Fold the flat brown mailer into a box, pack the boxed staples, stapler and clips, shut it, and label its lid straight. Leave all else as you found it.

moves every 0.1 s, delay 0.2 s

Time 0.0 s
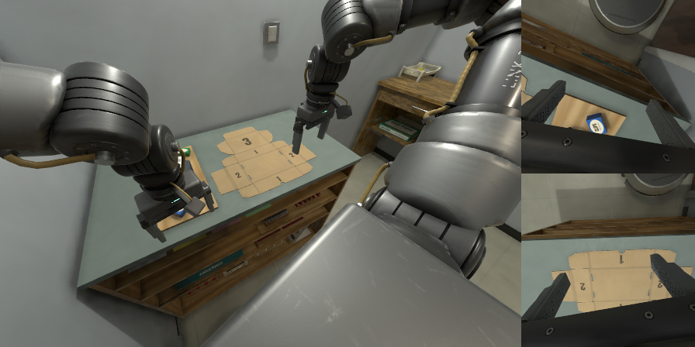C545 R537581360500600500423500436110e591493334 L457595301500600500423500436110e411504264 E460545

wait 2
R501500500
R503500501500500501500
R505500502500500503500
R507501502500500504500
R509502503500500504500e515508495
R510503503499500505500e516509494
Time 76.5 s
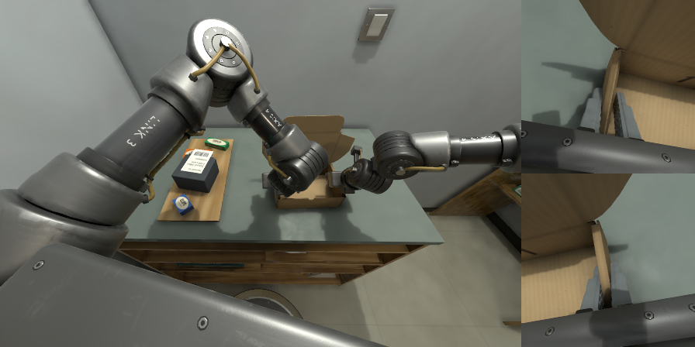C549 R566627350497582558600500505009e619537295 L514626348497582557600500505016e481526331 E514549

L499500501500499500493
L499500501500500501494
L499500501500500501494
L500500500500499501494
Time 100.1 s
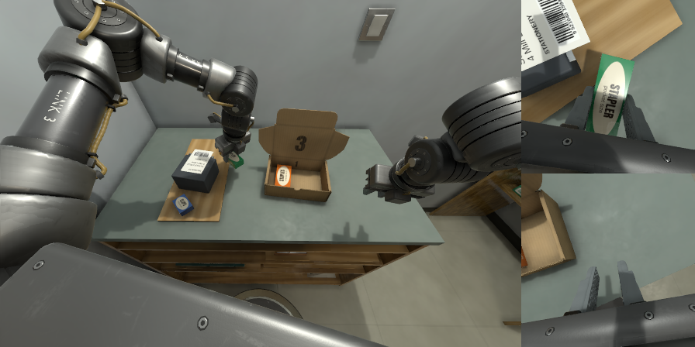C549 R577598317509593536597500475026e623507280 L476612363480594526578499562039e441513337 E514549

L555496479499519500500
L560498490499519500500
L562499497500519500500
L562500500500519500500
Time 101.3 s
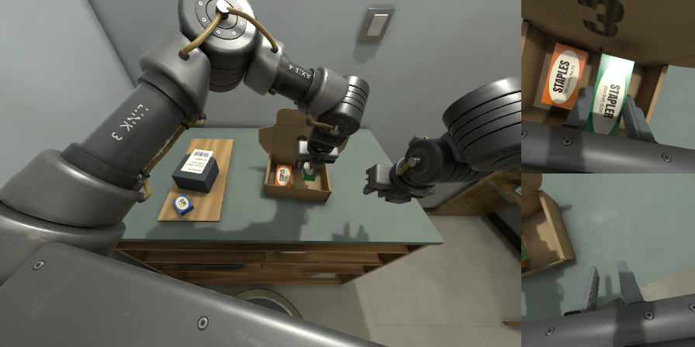C549 R577598317509593536597500475026e622507280 L543610351503595532599500490039e486517325 E514549

L498499501500500499500
hold
hold
hold
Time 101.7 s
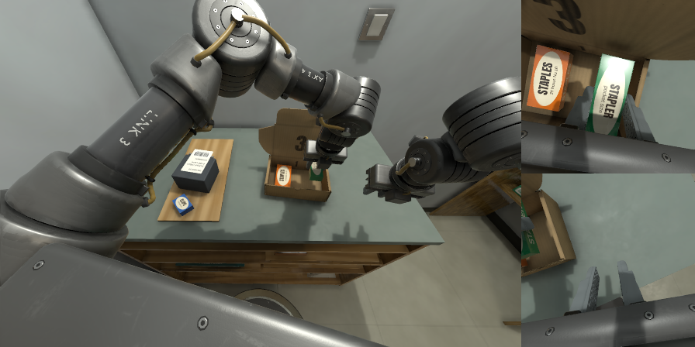C549 R577598317509593536597500475026e623507280 L547610352505595532599500486039e489518324 E514549

L500519500
L499537500
L500544499e505535509
L500538500e503532508
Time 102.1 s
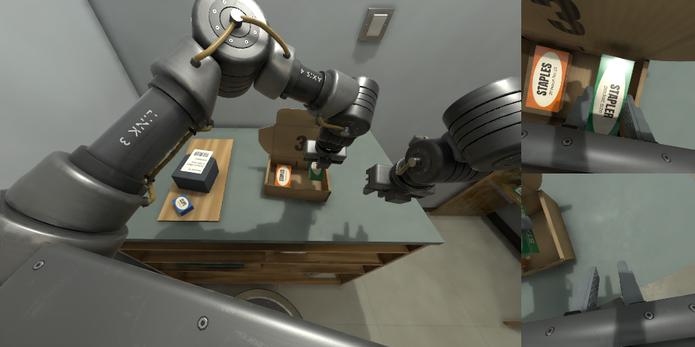C549 R577598318509593536597500475026e623507280 L547612352505595532599500486039e489519324 E514549

L500527499e502523505
L500515499500501500510
L500506499500501500507
L499502500
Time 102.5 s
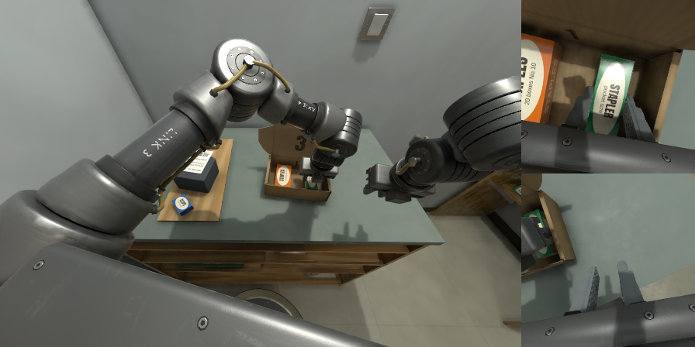C549 R577598317509593536597500475026e623507279 L547628351504595532599500486039e490532327 E514549

hold
hold
hold
hold
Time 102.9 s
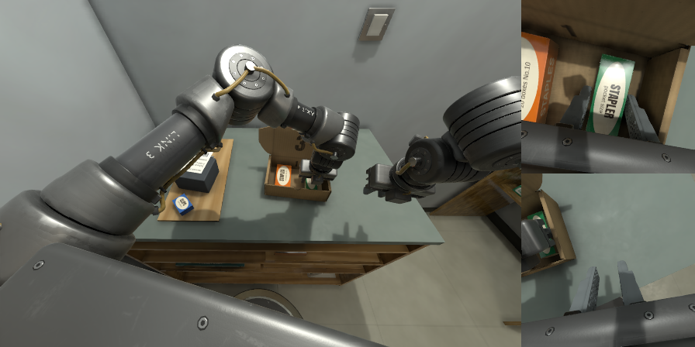C549 R577598317509593536597500475026e623507280 L547629352505595532599500485046e491533327 E514549

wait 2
L500484500
L500468500
L500456500
L496457498500500500535
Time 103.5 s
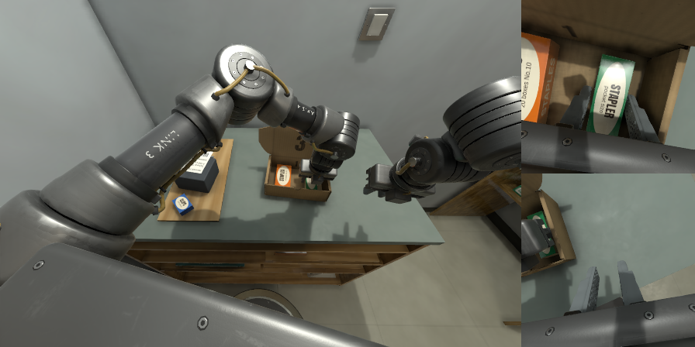C549 R577598317509593536597500475026e623507279 L547625352505595532599500485046e489529327 E514549

L477466491497505501500
L455477483493509502500
L441483479491512502500e440474518
L438484478491512502500
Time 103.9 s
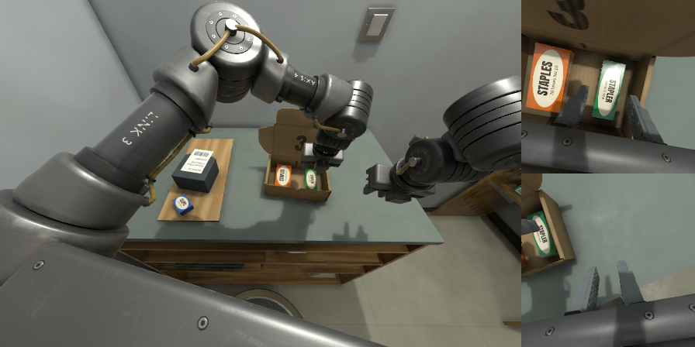C549 R577598318509593536597500475026e622507280 L541610349505595530598501481067e478517329 E514549

L439484477491513503500
L440484476491513504500
L440484477491512504500
L438484477491512504500e442485498
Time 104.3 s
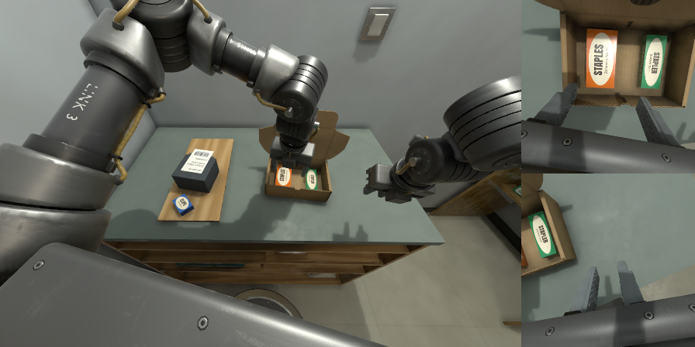C549 R577598317509593536597500475026e623507279 L517603340507598517593500464081e454509334 E514549

L437486478491512505500e443486495
L437490480491513505500e446491493
L436499482491513506500e445499494
L436508486492512506500e450507494
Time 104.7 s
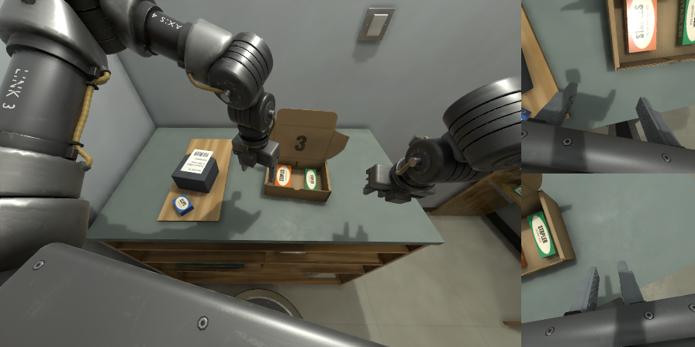C549 R577598317509593536597500475026e623507280 L495597332504600507587500451081e436504333 E514549

L437517490492512507500e454513497
L438524493492513507500e459519499
L438528494493513507500e463521499
L439528495493512507500e465522497
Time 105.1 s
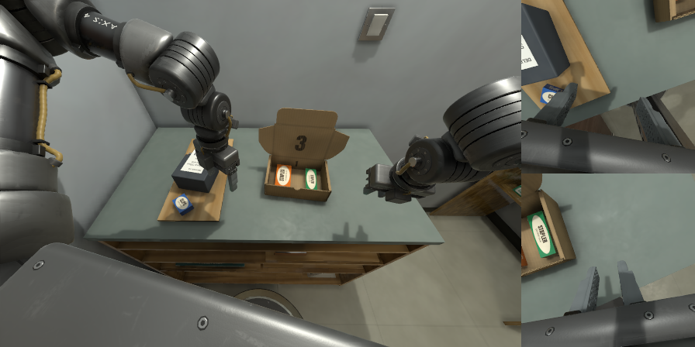C549 R577598317509593536597500475026e623507280 L466600326495600494575500434081e411508330 E514549

L440527495494512507500e467522496
L444526496495511507500e471521495
L464516497497507505500
L486506499
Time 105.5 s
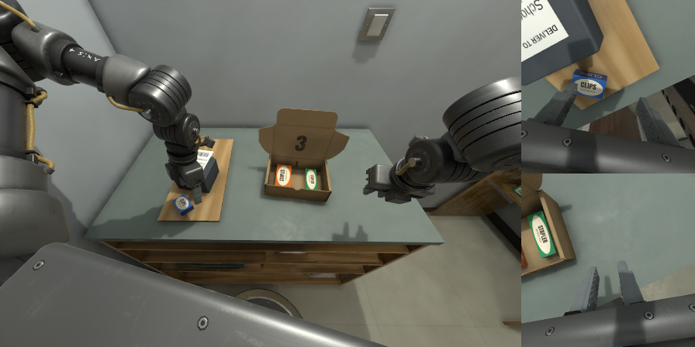C549 R577598317509593536597500475026e623507280 L444611324485598487564500423081e399516329 E514549

L499500500500501501500
hold
hold
L500512502500495500500
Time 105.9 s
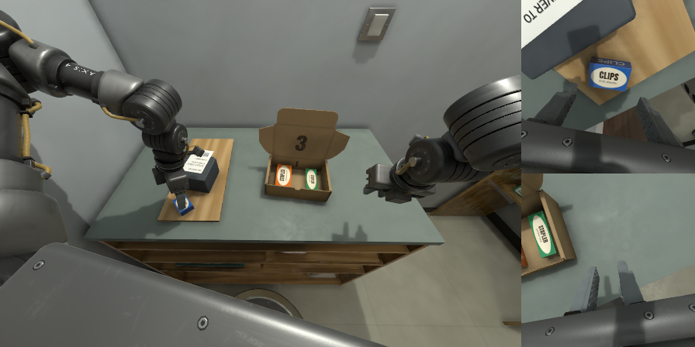C549 R577598317509593536597500475026e623507279 L434615323480597486559500419081e395519328 E514549

L500523502500491500500
L500526502500492500500
L500522501
L500515500
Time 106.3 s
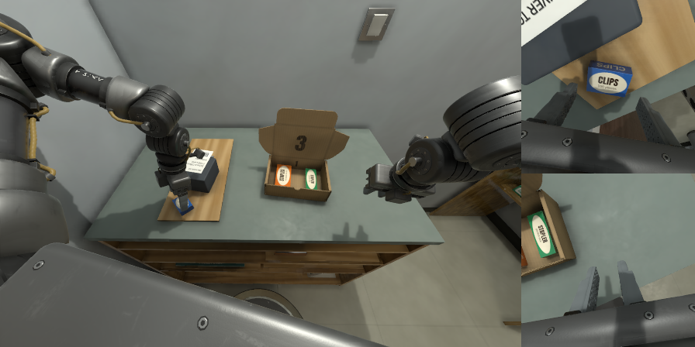C549 R577598317509593536597500475026e623507280 L435621324481597484565500424081e395524330 E514549

L500509499
L500504499
hold
L500500500
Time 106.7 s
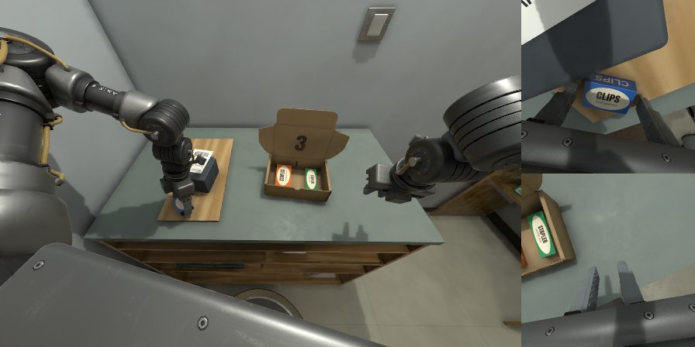C549 R577598317509593536597500475026e623507279 L434626324482597484566500425081e396528332 E514549

L500500500500500500495
hold
hold
L500500500500500500495
hold
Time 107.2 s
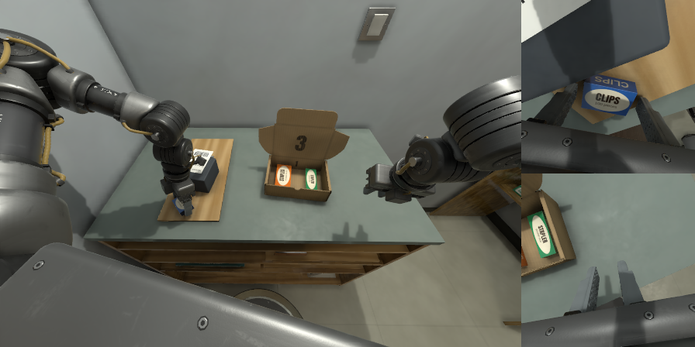C549 R577598317509593536597500475026e623507280 L435627324482597484566500425076e396528332 E514549

L500500500500500500495
hold
L500499500500500500495
hold
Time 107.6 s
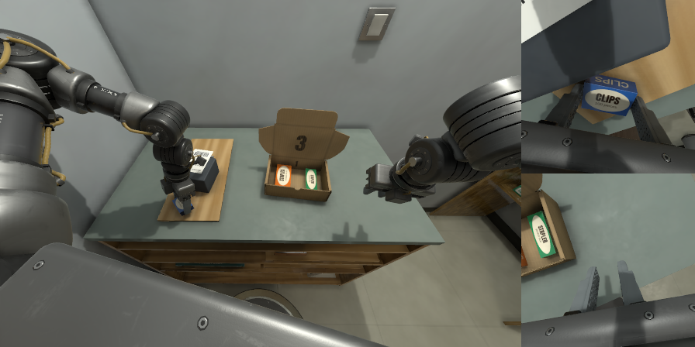C549 R577598317509593536597500475026e623507279 L435627324482597484566500425066e396528332 E514549

L500500500500500500495
hold
L500500500500500500495
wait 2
L500487500
L504475500500498500500e500480494
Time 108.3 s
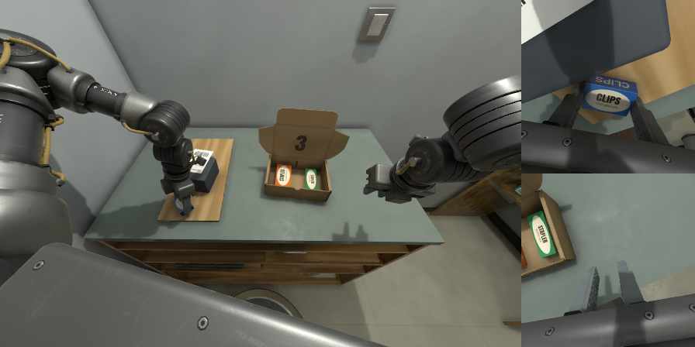C549 R577598317509593536597500475026e623507279 L435627324482597484566500425062e396528332 E514549

L525474500500484500500e514478500
L549480500500470500500
L562484501500462500500
L565484502500460500500
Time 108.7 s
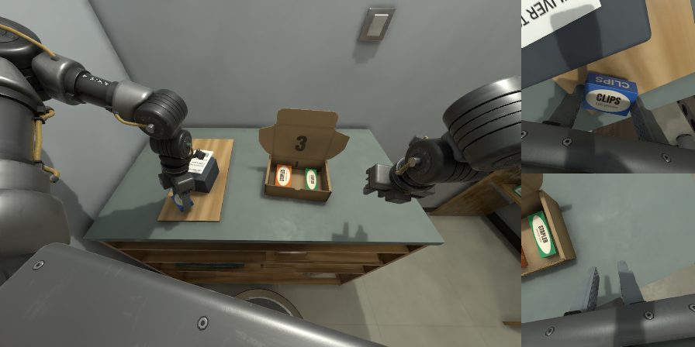C549 R577598318509593536597500475026e623507280 L438620324483597483572500431062e398522331 E514549

L564485502500460500500
L562486503500460499500e532496508
L563488506500460499500
L562490511500460499500
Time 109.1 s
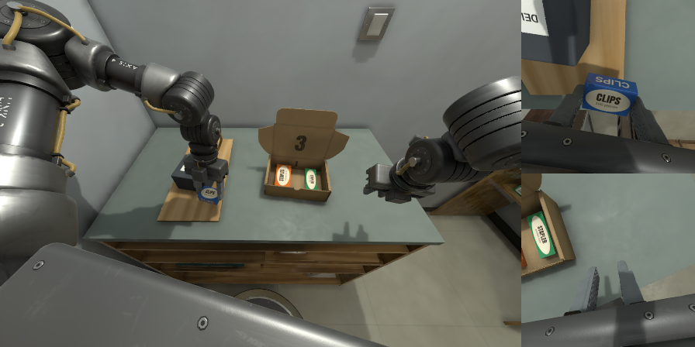C549 R577598317509593536597500475026e622507279 L464613325494597476598501479062e411520335 E514549

L562494517500460500500
L561497522500460500500
L560499525500460500500
L559500526501460499500
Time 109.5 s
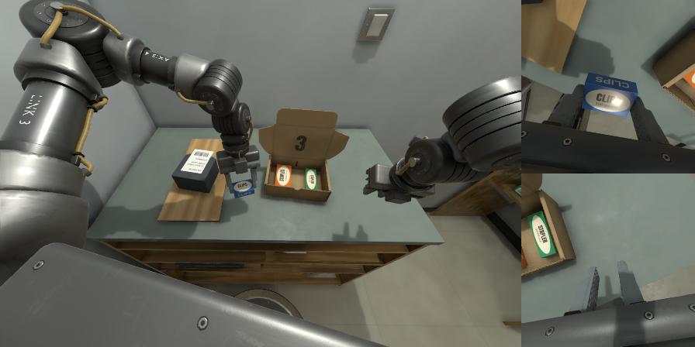C549 R577598317509593536597500475026e623507280 L490609329508597477594501535062e425521339 E514549

L559500527501460499500e541508502
L559500528501460500500
L558500528501460500500
L554500526501462500500
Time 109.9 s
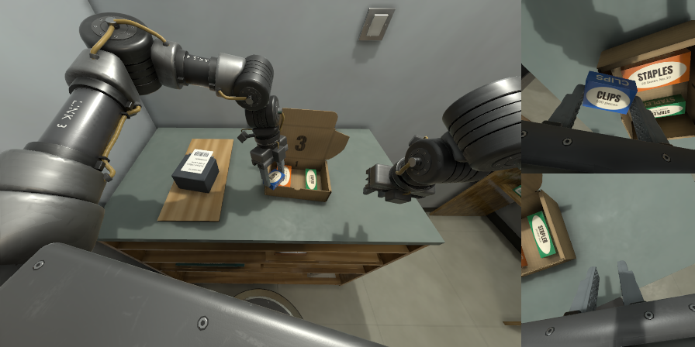C549 R577598317509593536597500475026e623507280 L517609341520597486555501584062e447525341 E514549

L535500517501475500500
L513500508
hold
hold
